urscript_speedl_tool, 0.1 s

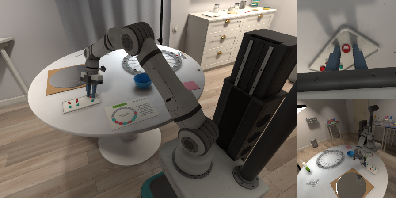R -331 536 726, -16 92 -37, 92 1 -39, 24. Base. Camera 557, -1 62 79, 100 2 0

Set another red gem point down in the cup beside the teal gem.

speedl(in_tool([0.004, 0.001, 0.011, 0.00, 0.00, 0.00]), a=5)
rq_move(200)
set_base([0.000, 0.000, 0.00])
